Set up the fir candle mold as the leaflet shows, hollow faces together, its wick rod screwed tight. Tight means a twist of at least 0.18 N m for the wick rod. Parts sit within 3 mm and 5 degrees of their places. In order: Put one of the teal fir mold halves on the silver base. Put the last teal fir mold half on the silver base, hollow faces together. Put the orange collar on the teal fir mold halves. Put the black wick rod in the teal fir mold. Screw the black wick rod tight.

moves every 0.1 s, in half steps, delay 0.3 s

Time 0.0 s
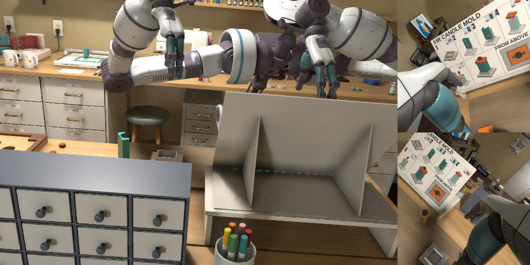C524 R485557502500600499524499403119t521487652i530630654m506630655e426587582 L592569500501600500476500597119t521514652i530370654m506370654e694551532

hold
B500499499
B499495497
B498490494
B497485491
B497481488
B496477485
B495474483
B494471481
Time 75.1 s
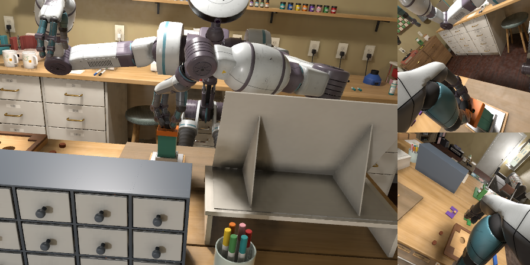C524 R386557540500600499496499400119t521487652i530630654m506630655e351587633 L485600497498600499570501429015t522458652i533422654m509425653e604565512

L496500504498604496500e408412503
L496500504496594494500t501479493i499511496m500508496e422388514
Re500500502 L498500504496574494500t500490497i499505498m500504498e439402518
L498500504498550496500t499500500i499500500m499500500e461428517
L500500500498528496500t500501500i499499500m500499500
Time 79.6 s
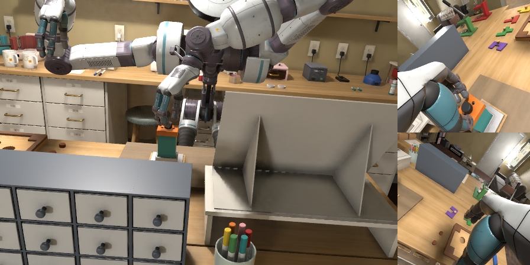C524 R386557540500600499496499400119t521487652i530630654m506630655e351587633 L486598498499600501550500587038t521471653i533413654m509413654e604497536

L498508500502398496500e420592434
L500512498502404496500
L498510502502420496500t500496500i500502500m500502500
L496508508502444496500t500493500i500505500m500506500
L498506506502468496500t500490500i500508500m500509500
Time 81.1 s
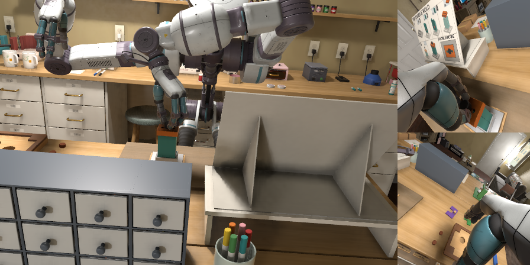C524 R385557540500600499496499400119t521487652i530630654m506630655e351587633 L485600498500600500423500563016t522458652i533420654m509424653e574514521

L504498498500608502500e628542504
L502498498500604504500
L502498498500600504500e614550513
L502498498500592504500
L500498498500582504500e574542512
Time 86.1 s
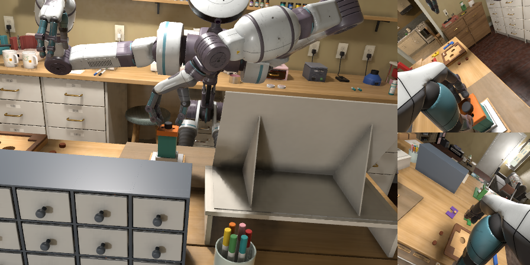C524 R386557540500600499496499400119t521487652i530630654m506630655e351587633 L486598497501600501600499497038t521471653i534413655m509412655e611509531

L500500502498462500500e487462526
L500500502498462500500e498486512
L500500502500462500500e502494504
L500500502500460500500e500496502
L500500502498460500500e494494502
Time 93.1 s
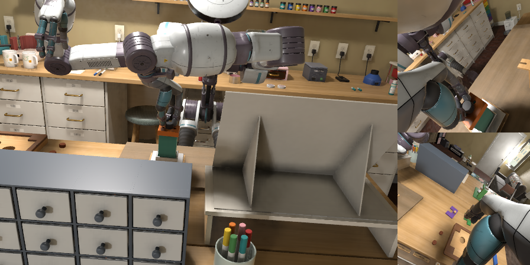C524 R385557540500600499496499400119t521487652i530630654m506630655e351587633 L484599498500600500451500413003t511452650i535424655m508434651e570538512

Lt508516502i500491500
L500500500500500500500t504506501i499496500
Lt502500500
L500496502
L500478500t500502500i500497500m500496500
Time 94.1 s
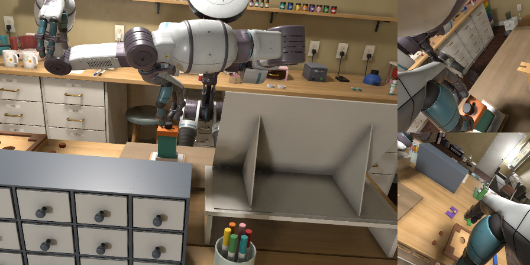C524 R386557540500600499496499400119t521487652i530630654m506630655e351587633 L485597497500600500451500413042t522473653i533411655m509411654e570537513

L572464496502440502500
L568476496502446502500
L556486498502456502500
L546490499502468500500
L532494499502482500500e546516507
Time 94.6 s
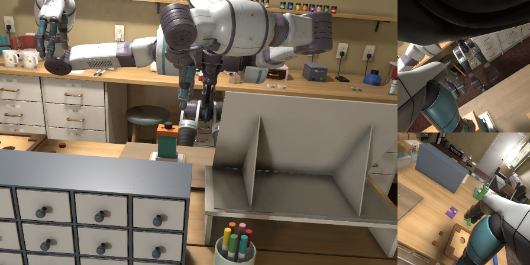C524 R386557540500600499496499400119t521487652i530630654m506630655e351588633 L498580497500600499501499400060t521482653i533402655m509402654e593527517

L522496499e530524501
L512500498500498500500
hold
hold
hold
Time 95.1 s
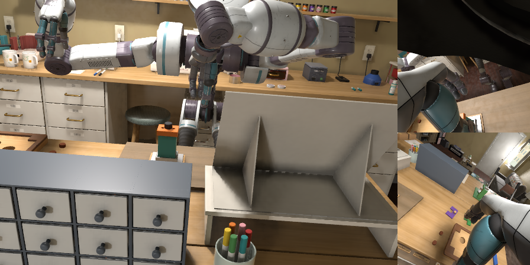C524 R386557540500600499496499400119t521487652i530630654m506630655e351588633 L509577497500600500526500404060t521482653i533402655m509402654e609530520

hold
hold
hold
hold
hold
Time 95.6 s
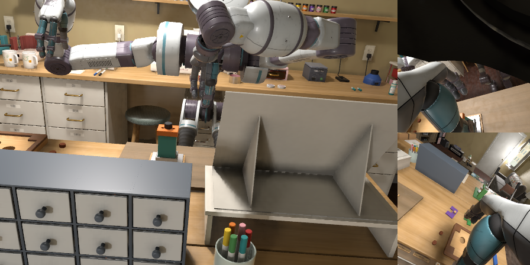C524 R386557540500600499496499400119t521487652i530630654m506630655e351587633 L510577496500600500527500404060t521482653i533402655m509402654e610530520

hold
hold
hold
hold
hold
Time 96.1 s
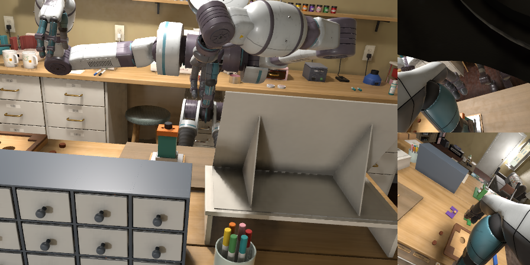C524 R386557540500600499496499400119t521487652i530630654m506630655e351587633 L510577496500600500527500404060t521482653i533402655m509402654e610530520

done
